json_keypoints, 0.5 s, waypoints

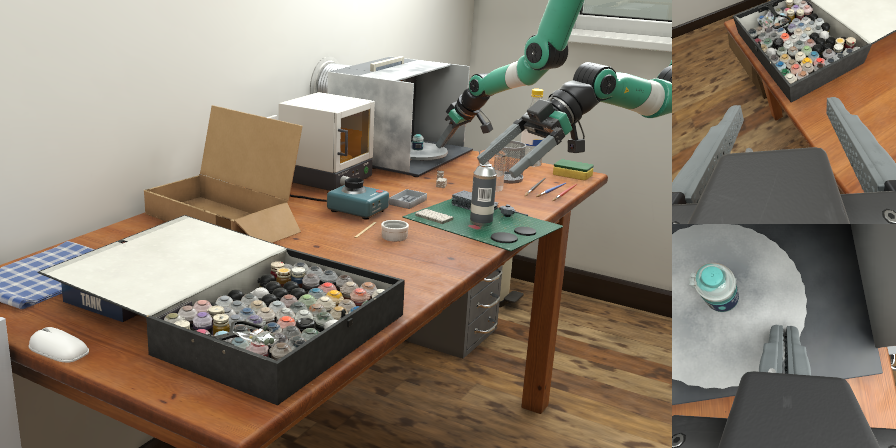R 57 -641 46, 9 -60 -80, -95 -28 10, 2. L 534 199 261, 84 0 -54, 0 -100 0, 80. Base. Camera 1509 1368 686, -45 -82 -34, -88 48 2
{"right": {"points": [46.5, -569.2, 141.2, 67.9, -637.7, 44.5, 46.9, -643.9, 46.7]}, "left": {"points": [432.8, 199.3, 326.4, 533.6, 149.2, 261.5, 533.7, 249.2, 261.4]}, "base": [0.0, 0.0, 0.000]}

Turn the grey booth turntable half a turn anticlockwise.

{"right": {"points": [53.1, -613.4, 136.8, 73.2, -684.2, 41.1, 47.7, -690.2, 43.8]}, "left": {"points": [433.8, 199.5, 327.1, 534.8, 149.6, 262.3, 534.8, 249.5, 262.4]}, "base": [0.1, -0.1, 0.000]}
